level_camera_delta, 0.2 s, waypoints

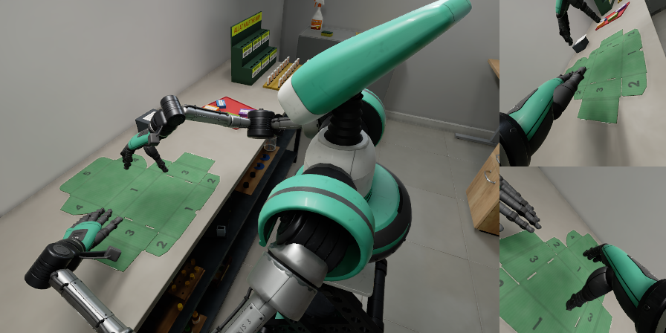R -301 562 676, -2 100 1, -99 -2 11, 96, tips 15 -12 123, 21 106 124, 4 106 125, -13 107 122, -28 104 102. L -364 647 447, -4 97 26, 16 26 -95, 29, tips 61 -101 76, 26 -141 101, 4 -149 107, -17 -139 104, -38 -118 91. Base. Camera 1594, 2 63 77, 100 -3 0

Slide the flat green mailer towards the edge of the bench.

R500527500501500501500t500500500i500500500m500500500r500500500l500500500 L499530501500499500500t494497499i501497496m501495495r500494493l498496493 B500499500
